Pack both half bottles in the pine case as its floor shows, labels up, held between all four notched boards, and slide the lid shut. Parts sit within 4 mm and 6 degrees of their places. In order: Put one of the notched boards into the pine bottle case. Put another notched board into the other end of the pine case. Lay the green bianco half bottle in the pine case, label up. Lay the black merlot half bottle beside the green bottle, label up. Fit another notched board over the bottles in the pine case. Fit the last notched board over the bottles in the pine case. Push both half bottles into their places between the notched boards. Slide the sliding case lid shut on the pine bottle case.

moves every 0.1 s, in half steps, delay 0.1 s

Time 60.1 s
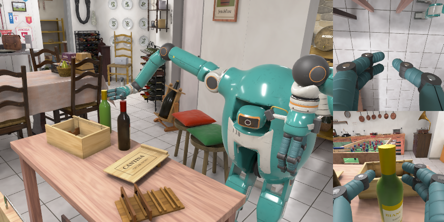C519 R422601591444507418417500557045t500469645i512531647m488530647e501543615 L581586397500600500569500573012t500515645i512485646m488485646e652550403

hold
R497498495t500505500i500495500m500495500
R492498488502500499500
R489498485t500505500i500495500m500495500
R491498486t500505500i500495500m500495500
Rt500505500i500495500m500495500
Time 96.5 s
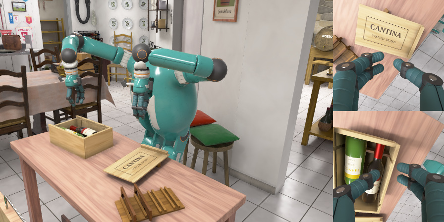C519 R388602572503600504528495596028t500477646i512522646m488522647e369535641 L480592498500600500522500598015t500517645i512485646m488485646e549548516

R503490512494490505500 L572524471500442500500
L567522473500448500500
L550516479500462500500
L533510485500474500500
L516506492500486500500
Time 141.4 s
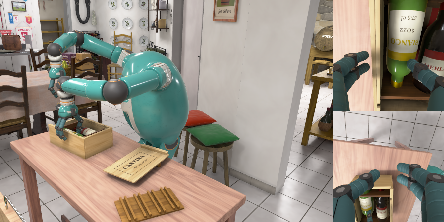C519 R357600596500600500554500584028t500477646i512522646m488522647e362533670 L392631535501600501557498582064t500540645i512459647m488460647e454567493

hold
hold
L499494498
L499484498t500497500i500504500m500504500
L499472498t500492500i500505500m500505500
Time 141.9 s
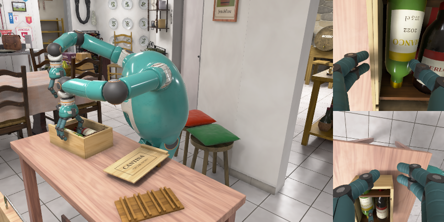C519 R357600596500600500554500584028t500477646i512522646m488522647e362533670 L393631535502600501557498582067t500544646i512459647m488460647e454567493

L500464500498500501500t500489500i500509500m500509500
L503466505495500504500t500488500i500512500m500512500
L504472509492500506500t500488500i500513500m500512500
L507486515486500509500t500487500i500513500m500512500
L509498520483500510500t500497499i500503499m500502499
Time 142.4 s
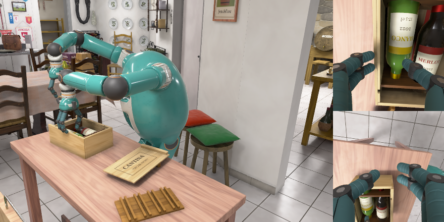C519 R357600595500600500554500584028t500477646i512522646m488522647e362533670 L393623535499600497557503582042t500530646i512471647m488471647e455563493

L509502520482500513500t500493498i500505498m500505499
L509502520482500513500t500496500i500504500m500504500
L509504520482500513500t500497500i500503500m500502500
L509504520484500512500t500495499i500505499m500504499
L511502519483500510500t500499500i500502500m500503500
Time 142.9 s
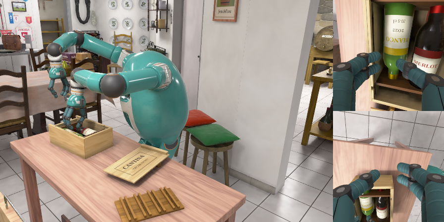C519 R357600595500600500554500584028t500477646i512522646m488522647e362533670 L395623540487597481556524579025t500521645i512479647m488479646e452561495

L508502516485500509500t500497500i500502500m500502500
L504502509t500494498i500504499m500504499
L502502504496500502500t500499500i500501500m500501500
Lt500502501i500499501
Li500498501m500499501
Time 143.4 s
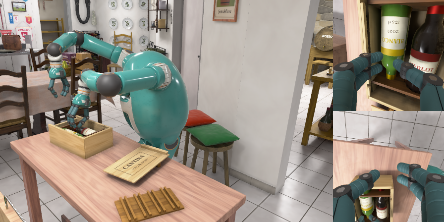C519 R357600596500600500554500584028t500477646i512522646m488522647e362533670 L397623544480593471554536576015t500516644i512483646m488483646e448561497

hold
hold
L500514500
L500528500502500499500
L500532500
L500530500
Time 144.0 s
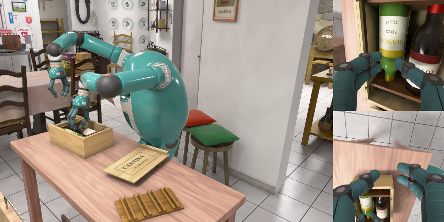C519 R357600596500600500554500584028t500477646i512522646m488522647e362533670 L397625544480593471554535576020t500519646i512482647m488481647e447563497

L500524500
L501518502
L500510500
hold
hold
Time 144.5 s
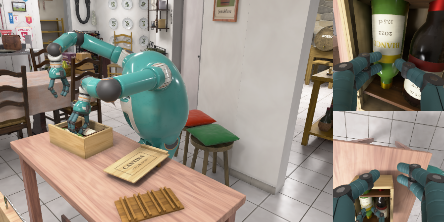C519 R357600596500600500554500584028t500477646i512522646m488522647e362533670 L397632544480594471554535577021t500519646i512481647m488481647e447566497

L502506499
L502508499502500499500i500501500
L498506496508500494500
L497504495515500489500
L497504493518500487500i500502500
L497504493518500487500
